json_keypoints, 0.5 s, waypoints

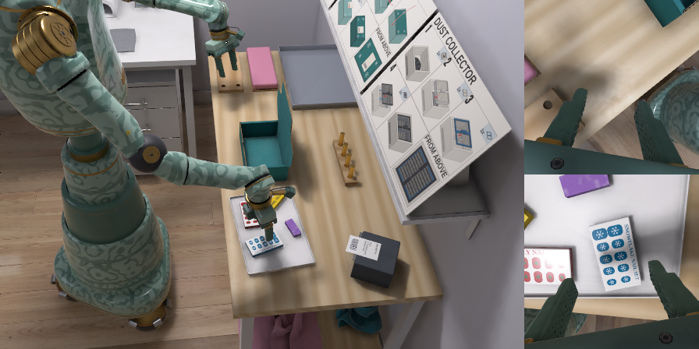R 504 -347 96, 12 4 -99, 30 -95 0, 74. L 465 288 161, 18 -27 -95, -78 -62 3, 50. Base. Camera 323 -1259 1348, 12 66 -74, 99 -13 4
{"right": {"points": [489.0, -352.1, 214.8, 489.9, -302.5, 95.8, 518.0, -392.2, 95.8]}, "left": {"points": [442.8, 319.9, 274.9, 437.4, 265.7, 162.4, 492.1, 309.3, 160.5]}, "base": [0.0, 0.0, 0.000]}

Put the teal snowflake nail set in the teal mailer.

{"right": {"points": [497.0, -344.9, 214.6, 498.4, -295.8, 95.4, 528.0, -385.0, 96.1]}, "left": {"points": [466.3, 299.3, 264.2, 459.5, 242.1, 153.2, 519.9, 277.4, 153.4]}, "base": [-0.1, 0.0, 0.000]}
